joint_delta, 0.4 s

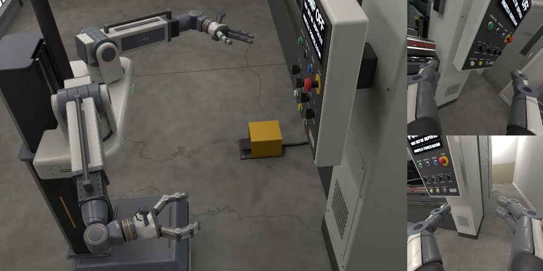R joints 78 78 57 87 -95 -8, 381 -554 1083, 95 30 -4, 29 -95 -7, 83, tips 0 -54 146, 12 46 147, -12 46 147. L joints 35 82 27 88 -78 14, 590 257 1111, 73 -68 -7, -62 -69 37, 126, tips 0 75 145, 12 -74 147, -12 -74 147. Torso joints 683. Camera 479 -1275 2023, -4 73 -68, 100 -3 -8

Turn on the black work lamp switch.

R380482471539626417475t500514500i500489500m500489500
